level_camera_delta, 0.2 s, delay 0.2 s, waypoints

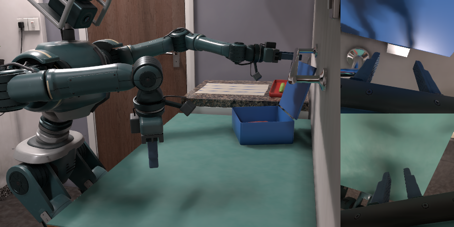R -51 326 839, 0 98 21, 9 21 -97, 26. L 449 171 1415, 99 10 -2, 2 1 100, 66. Base. Camera 469, -1 25 97, 100 4 0

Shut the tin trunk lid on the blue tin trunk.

R500499501 L540508498500500500500 B499500500
